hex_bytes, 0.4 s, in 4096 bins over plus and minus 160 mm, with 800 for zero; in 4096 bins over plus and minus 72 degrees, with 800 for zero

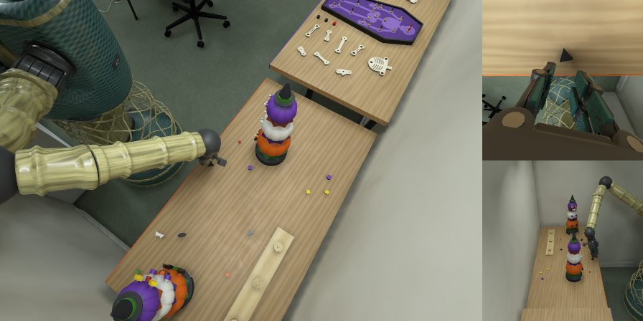R -148 880 385, -17 96 22, -80 0 -59, 33. Base. Camera 947, -1 92 38, 100 1 0

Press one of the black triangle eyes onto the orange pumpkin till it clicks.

8657F7983800800800B39800800800
